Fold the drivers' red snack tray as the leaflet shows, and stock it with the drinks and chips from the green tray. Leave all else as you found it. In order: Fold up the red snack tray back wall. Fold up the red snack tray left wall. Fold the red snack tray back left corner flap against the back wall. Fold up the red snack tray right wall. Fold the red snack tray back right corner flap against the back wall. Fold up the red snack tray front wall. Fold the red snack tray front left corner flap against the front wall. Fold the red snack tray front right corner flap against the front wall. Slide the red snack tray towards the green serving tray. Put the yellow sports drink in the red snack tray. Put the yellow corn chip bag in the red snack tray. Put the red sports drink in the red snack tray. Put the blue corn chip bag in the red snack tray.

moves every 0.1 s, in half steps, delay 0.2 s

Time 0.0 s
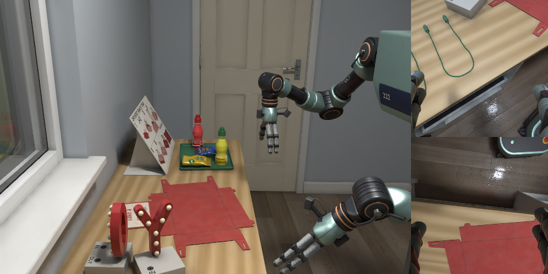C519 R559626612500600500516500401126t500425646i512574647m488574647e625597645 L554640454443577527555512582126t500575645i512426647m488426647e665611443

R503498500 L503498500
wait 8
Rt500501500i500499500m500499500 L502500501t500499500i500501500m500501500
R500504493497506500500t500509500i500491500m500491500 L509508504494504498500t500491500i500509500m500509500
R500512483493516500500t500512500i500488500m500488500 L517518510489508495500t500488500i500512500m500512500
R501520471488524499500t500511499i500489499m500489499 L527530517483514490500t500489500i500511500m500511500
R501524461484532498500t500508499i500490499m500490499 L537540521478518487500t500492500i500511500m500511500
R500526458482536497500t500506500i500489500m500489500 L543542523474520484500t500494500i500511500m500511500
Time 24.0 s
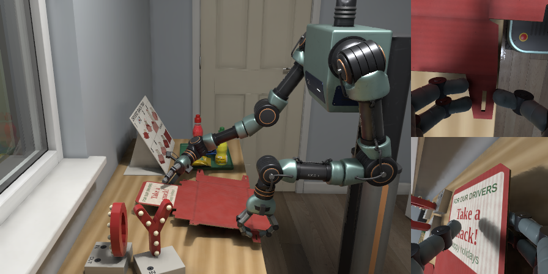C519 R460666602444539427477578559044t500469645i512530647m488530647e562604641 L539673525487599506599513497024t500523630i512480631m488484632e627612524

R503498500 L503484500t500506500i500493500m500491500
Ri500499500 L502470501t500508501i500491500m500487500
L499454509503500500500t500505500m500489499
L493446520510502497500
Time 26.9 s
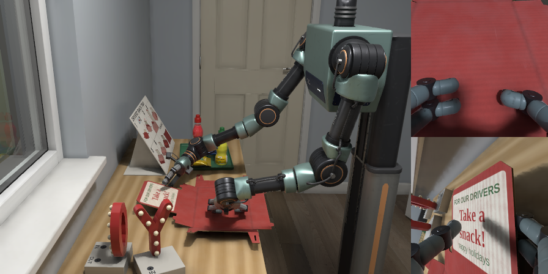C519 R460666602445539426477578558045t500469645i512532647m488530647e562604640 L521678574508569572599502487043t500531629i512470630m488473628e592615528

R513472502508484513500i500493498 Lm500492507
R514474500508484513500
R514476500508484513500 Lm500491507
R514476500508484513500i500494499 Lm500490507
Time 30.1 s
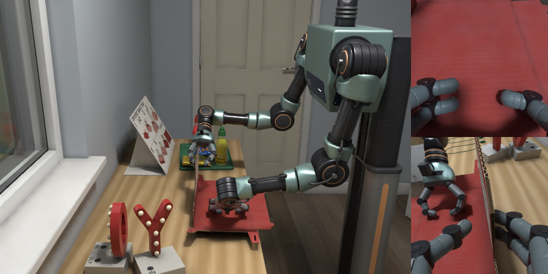C519 R497644605495555417400504508020t500484645i512520647m488522647e579611650 L522678573507569572599502488044t500531629i512470630m488470630e593615528

R530508499500498500500t500514493i500486495m500484494 Lm500481507
R522504501t500513494i500488496m500483493
R504500501t500514493m500481493
R487498501500500500500t500515492i500488495m500480492
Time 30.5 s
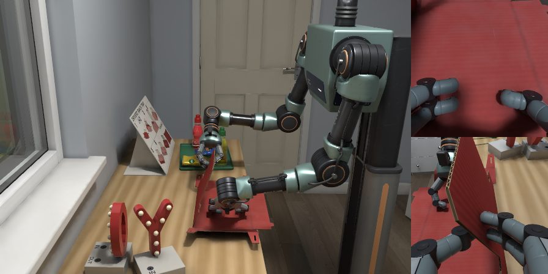C519 R505646605497557418400499503000t500495640i512509643m488515645e586613651 L522678573507569572599502488044t500531629i512470630m488470630e593615528

R471496499t500516491i500487494m500479491
R463496501500500500500 L503518500m500481507
R456496500502500501500m500481492 L503518500499500494500m500481507
R456498500i500486494
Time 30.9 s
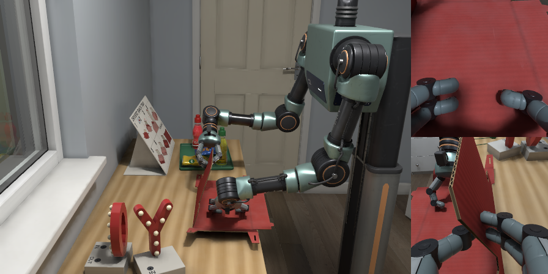C519 R501645605497557418400498503000t500495641i512508644m488513645e582612650 L522678573507569572599503488044t500531629i512470630m488470630e593615528

R463500501500502500500
R473502500500502500500
R483504500i500484493m500485493
hold
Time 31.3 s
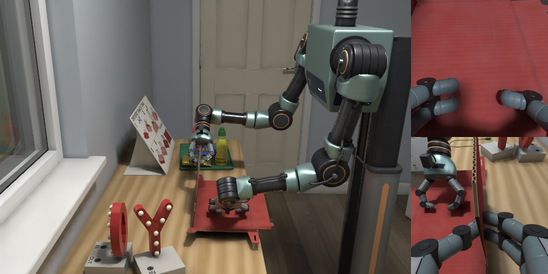C519 R494644605496557418400497503000t500496641i512510644m488510645e576610649 L522678573507569572599503488044t500531629i512470630m488470630e593615528

R496512499500500500500
R497520500 L503514500
R497520500 L501498498
R498520499 L496478495t500501500i500499500m500481506
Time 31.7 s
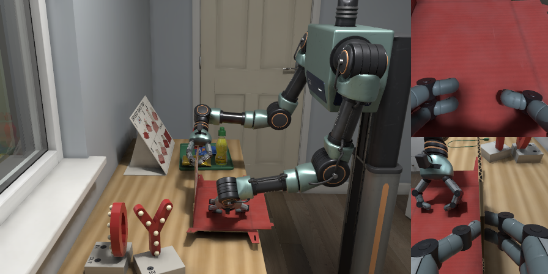C519 R493644605495557418400496503000t500496641i512510644m488510645e575610649 L522678573507569572599503488044t500531629i512470630m488469630e593615528

L481460474490504497500
L465452449477508501500m500505497
L456458427470510504500i500499500m500515495
L455470419471512506500m500515495
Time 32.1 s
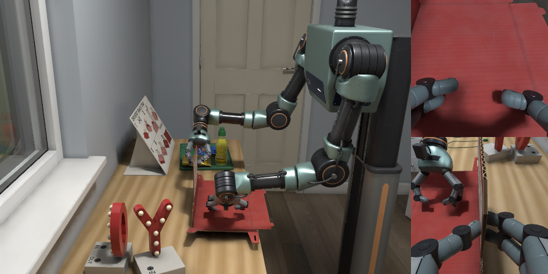C519 R492644605495556417400496503000t500496641i512510644m488510645e575609649 L520672570509573568599501486054t500532629i512470630m488452637e593615528

L451476414470512508500m500509497
L451478416469512505500t500500501
L450478415469512505500t500500501m500502499
L448478414468512507500t500499500
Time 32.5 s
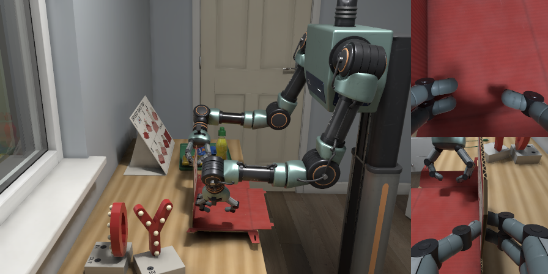C519 R492644605495556417400496503000t500496641i512510644m488510645e574609649 L509666551510587548597502477047t500532630i512469630m488468631e582613521

L450484418468510507500t500500499
L448492424467510508500
L450518440467508508500
L450542457469504510500
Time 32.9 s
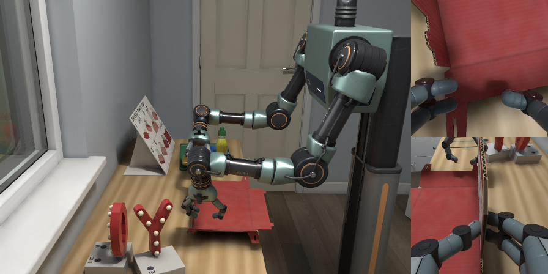C519 R492644605495556418400496503000t500496641i512510644m488510645e575609649 L498663533508596526595500469046t500532629i512469630m488469631e573610517

L461562475473502510500
L473568486477500508500
L488556496
L494538501495500504500
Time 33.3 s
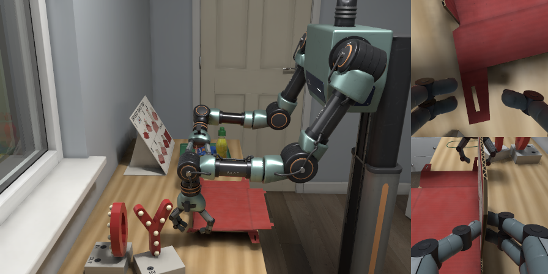C519 R492644605495556418400496503000t500496641i512510644m488510645e575609649 L490674526503600507595499467047t500532629i512469630m488469631e567607520

L500522500
hold
hold
hold
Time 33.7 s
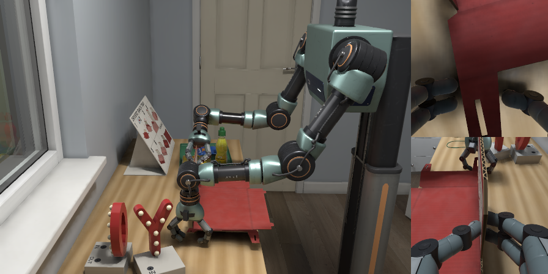C519 R492644605495556418400496503000t500496641i512510644m488510645e575609649 L489679526502600505594500467047t500532629i512469630m488469631e566607521

hold
hold
L500500500
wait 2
L507500500t500500501i500501500m500501500
L516500499t500497500i500503499m500503499
L527500500501500498500t500499501i500501500m500501500
L530496502504500498500t500495498i500504499m500505499
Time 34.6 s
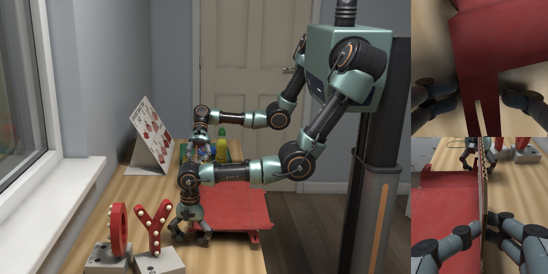C519 R492645605495556417400496503000t500496641i512510644m488510645e575609649 L489679526501600505595500467046t500532629i512469630m488469631e567607521

L525486513516500494500t500500499i500499501m500500501
L511476525527500490500t500501500
L501472530534500487500
L501476530535500488500m500499500
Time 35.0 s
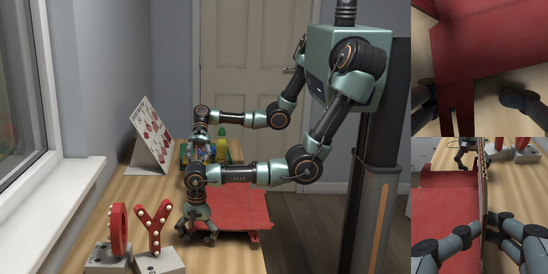C519 R492644605495556417400496503000t500496641i512510644m488510645e575609649 L495678527504599512595500467041t500530629i512471630m488472631e571609519

L502478528535500488500
L501478530535500488500
L500474534535500488500
L499472539530502492500
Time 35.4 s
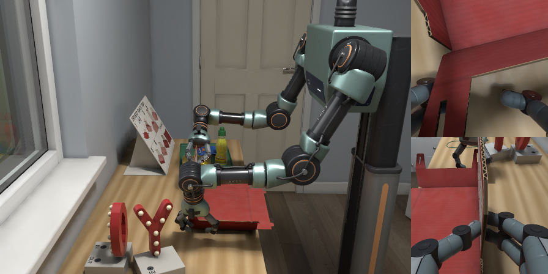C519 R492644605495556418400496503000t500496641i512510644m488510645e575609649 L496674533511594533595500468044t500531629i512470631m488470631e568608515

L501472533
L502474521503500500500i500499499
L503478517
L502482514497500500500
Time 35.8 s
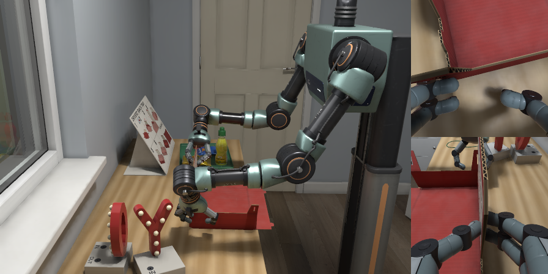C519 R492644605495556418400496503000t500496641i512510644m488510645e575609649 L496668541517585550594500467044t500531629i512470631m488470631e564606514

L501486516
L500492514i500498501
L500498510
Li500498502
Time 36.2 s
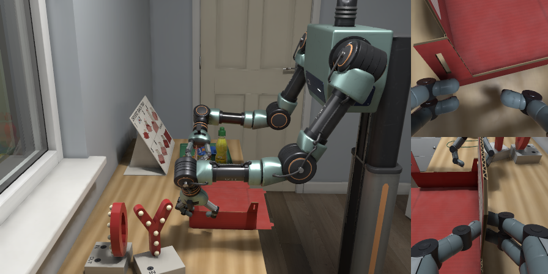C519 R492645605495556418400496503000t500496641i512510644m488510645e575609649 L496664543517586549595500468043t500531630i512471629m488470631e565607515

hold
Li500498502
Li500497502
hold
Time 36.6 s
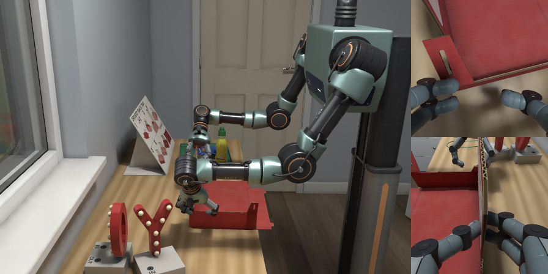C519 R492645605495556418400496503000t500496641i512510644m488510645e575609649 L496664544517586549595500468044t500531630i512471630m488470631e565607516

hold
hold
hold
hold
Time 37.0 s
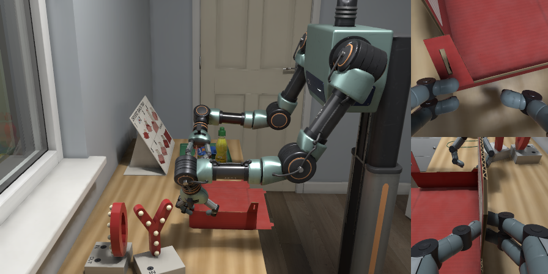C519 R492645605495556418400496503000t500496641i512510644m488510645e575609649 L496664544517586549595500467044t500531630i512470631m488470631e565607516

hold
hold
L500502500500500507500
L499504502498498516500
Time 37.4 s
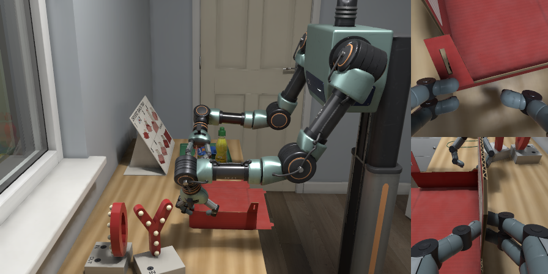C519 R492645605495556418400496503000t500496641i512510644m488510645e575609649 L496664544517586549595500467044t500531630i512470631m488470631e565607516

L500506503496498527500i500497501
L501506506491496533500
L503504510487490532500
L504502515482484529500
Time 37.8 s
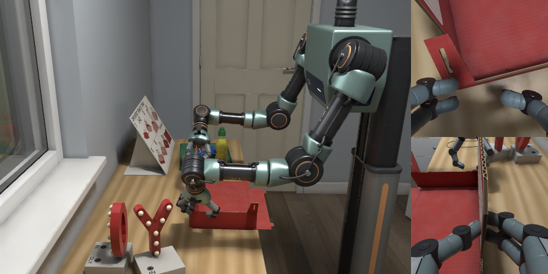C519 R492645605495556418400496503000t500496641i512510644m488510645e575609649 L496665544505588547594512468044t500531630i512470631m488470631e571609516

L502502518481482523500
L502504518483482517500i500499501
L502508511489486509500
L501512506
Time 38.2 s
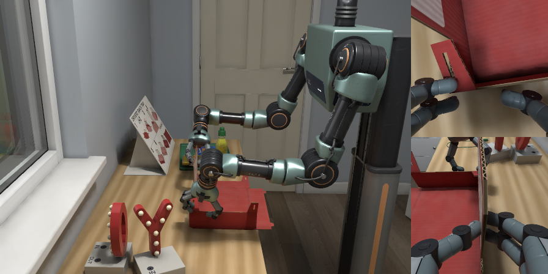C519 R492645605495556417400496503000t500496641i512510644m488510645e575609649 L496665547481592534593528477045t500531629i512468631m488470631e586614526

L499514504
L499512504500500500500i500501500
L500510503
Li500501501
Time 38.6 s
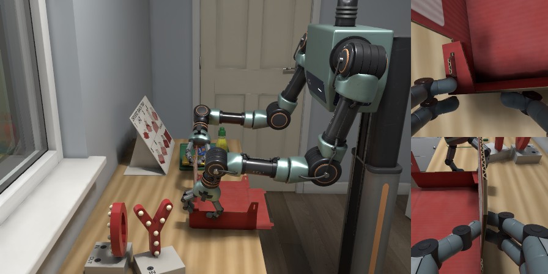C519 R493644605495556418400496503000t500496641i512510644m488510645e575609649 L495666547478592532593530479045t500531629i512468631m488470631e587614527

Lt500500502i500502501
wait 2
Rt500511495i500489496m500489495 Li500503501
Rt500493506i500504503m500506503 L502508504500498497500
Rt500462512i500533508m500530508
Rt500439507i500551505m500549506 Li500504501
Rt500445500i500546501m500546501 Lt500500501
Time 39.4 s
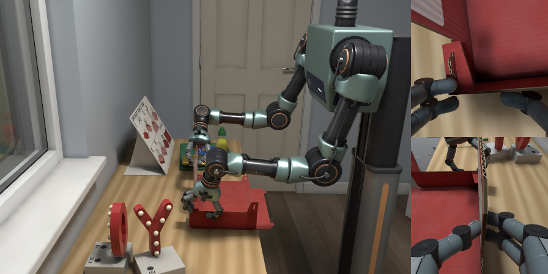C519 R493646606495557418400497503004t500492644i512513647m488513647e575610649 L495666547478592531593530478045t500531629i512469630m488470631e588614527

Ri500526497m500528497
Rt500482494i500520494m500522494
Rt500490496i500513496
Rt500493497
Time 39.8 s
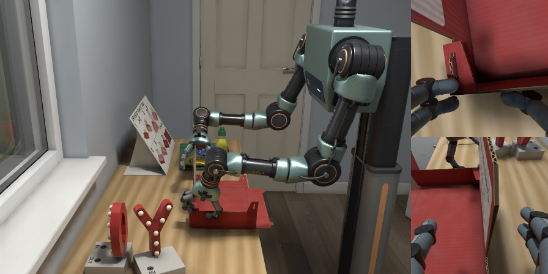C519 R493647605496557418400497503110t500434649i512561651m488560651e575610649 L495666547477592531593530479044t500531630i512470630m488470631e588614527

R502498504503500500500t500507499i500494499m500494499 L504504501502500494500
R502496511507500500500t500512500i500489500m500489500 L504492501506502487500t500500499
R502494521513500499500t500513500i500490499m500489499 L504476498513502482500
R502492528517500497500t500510499i500490499m500490499 L501456496519504477500t500499499i500501500m500501500
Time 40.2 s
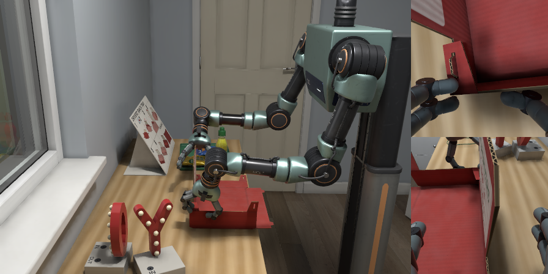C519 R493647606496558419400497503121t500430646i512568648m488568647e575610649 L495666547479592532594528479044t500532631i512470631m488470631e586614526

R503492534520500497500t500507500i500490500m500489500 L516450502523504475500i500498500m500500499
R503490537521500498500t500505500i500489500m500488500 L539456518525502476500i500498499
R503492537520500499500t500505500i500488500m500488500 L565468536524500480500m500499500
R503494537520500499500t500506500i500489497m500489495 L583476549526498484500
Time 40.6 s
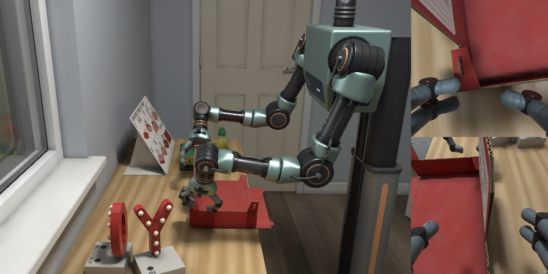C519 R493646611497566425400498503097t500442645i512556647m488556647e575609651 L496659547493590543596517480043t500531630i512472631m488471631e580613521

R505500535520498499500t500508500i500489492m500488490 L588482555526496487500
R504502532521496498500t500508500i500487485m500487485 L588484555525496486500
R501506530522496501500t500509496i500490487m500495493 L586486551525498486500
R499508529522494501500t500509493i500496494m500497494 L589488551525498486500
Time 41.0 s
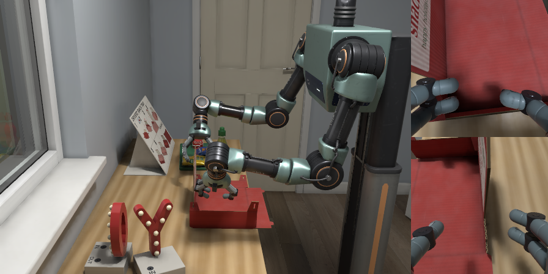C519 R494646620498577437400499502071t500450646i512539641m488538640e574608653 L514653558503580559598508484044t500531629i512470630m488470631e593615524

R502510528520492502500t500509489i500498497m500498497 L591500545525498489500
R503512527519492501500t500510487 L597516537524498490500
R504514525519492501500t500510496i500496498m500497500 L594534523517498493500
R503516524520492502500t500498502i500500499m500500499 L592550509
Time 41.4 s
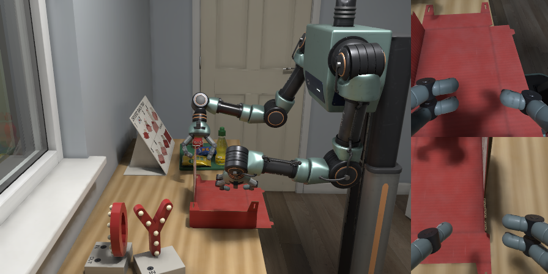C519 R493648626500586449400498497052t500463637i512531631m488532631e573608653 L532652568508569572599502487044t500531629i512470630m488470631e609615528

R501518526520490502500t500499499i500501500 L586562500
R501518526520490502500t500502498i500498499m500497498 L585568494497500500500
R501516526519490501500t500510497i500493498m500493498 L575566494
R504518525520492502500t500501497i500501500m500501500 L563564493497500500500
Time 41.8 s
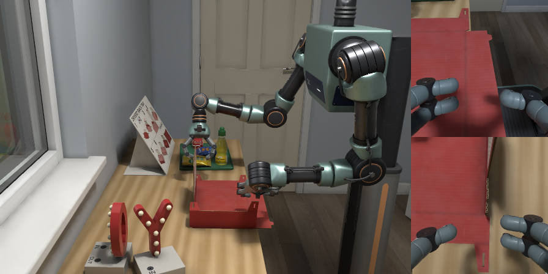C519 R494651631501591459400498492048t500466634i512530630m488531630e572608652 L548661570509564576599500488044t500531629i512470630m488470631e622613528

R504518525519492504500i500503501m500503501 L542554496
R503518524519490504500 L520536497
R501518526519490501500i500502501 L504522498
R501518526519490501500 L498512499
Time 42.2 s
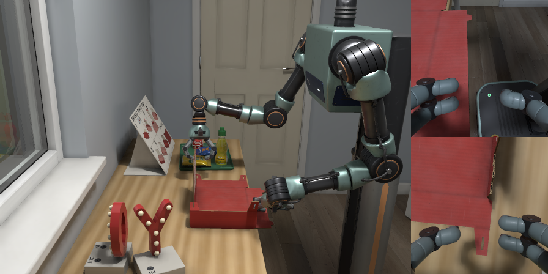C519 R494656638502596473401498484044t500469630i512530630m488530630e572608650 L562675569509565575599500488044t500531629i512470630m488470631e631610526

R501522526519492504500 L500506500
R503528524519492504500 L503504500
R504538518516492502500 L503506500
R503548510512494501500 L503506500
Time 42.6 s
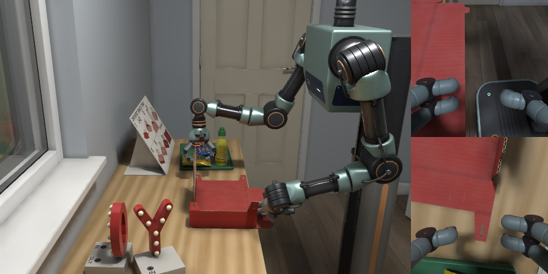C519 R494661644502599487403499478046t500468629i512531631m488531630e572609648 L561677569509565575599500488044t500531629i512470630m488470631e630611526

R502550504509498501500 L501506498
R500542500 L501506498
R501524498 L503506500
R501508498
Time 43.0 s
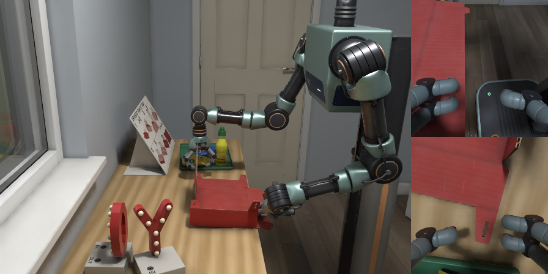C519 R494670646502600495403500474046t500468629i512531631m488531630e573609645 L561678569509565575599500488044t500531629i512470630m488470630e630611525

L503502500
Lm500501501
hold
R500502500
